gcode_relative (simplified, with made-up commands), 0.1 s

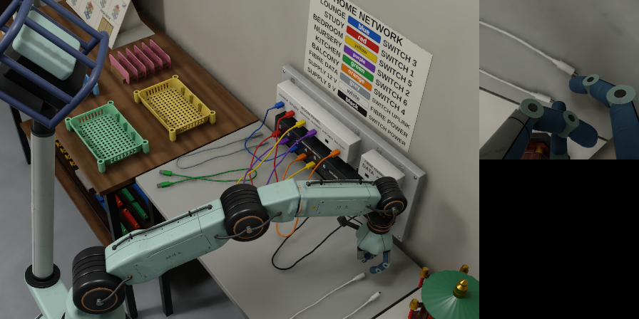R 590 -252 72, -9 1 -100, 99 -7 -9, 31, tips 0 28 102, 18 11 146, -19 10 147. Base. Camera -269 -919 1465, 40 59 -70, 83 -56 1

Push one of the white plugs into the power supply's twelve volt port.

G91 G1 X-5.7 Y2.8 Z-10.1 A0.0 B0.0 C-0.3 S31.6
